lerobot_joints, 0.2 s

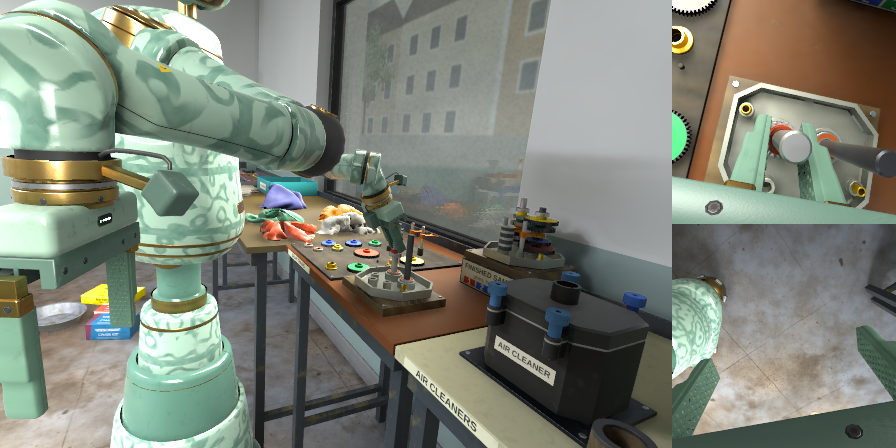R joints 70 15 97 118 67 123 6, 141 -580 165, 0 0 -100, 0 -100 0, 110. L joints 61 2 -77 77 64 -115 -51, 520 -3 105, 46 19 -87, 37 -93 0, 21. Torso joints 441. Base. Camera 322 -858 338, 5 98 -21, 100 -4 6
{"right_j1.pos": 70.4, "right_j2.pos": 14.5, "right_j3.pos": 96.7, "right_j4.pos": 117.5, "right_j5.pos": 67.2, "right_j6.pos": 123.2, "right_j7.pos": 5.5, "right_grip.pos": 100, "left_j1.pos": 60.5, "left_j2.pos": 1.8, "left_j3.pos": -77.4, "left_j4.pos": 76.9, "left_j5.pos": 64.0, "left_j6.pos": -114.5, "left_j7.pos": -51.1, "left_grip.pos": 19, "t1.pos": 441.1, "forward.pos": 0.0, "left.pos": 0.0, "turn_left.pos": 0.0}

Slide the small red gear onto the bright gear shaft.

{"right_j1.pos": 70.4, "right_j2.pos": 14.5, "right_j3.pos": 96.7, "right_j4.pos": 117.5, "right_j5.pos": 67.2, "right_j6.pos": 123.2, "right_j7.pos": 5.5, "right_grip.pos": 100, "left_j1.pos": 59.1, "left_j2.pos": 1.4, "left_j3.pos": -79.1, "left_j4.pos": 74.0, "left_j5.pos": 60.6, "left_j6.pos": -109.5, "left_j7.pos": -53.1, "left_grip.pos": 0, "t1.pos": 441.1, "forward.pos": 0.1, "left.pos": -0.1, "turn_left.pos": 0.0}
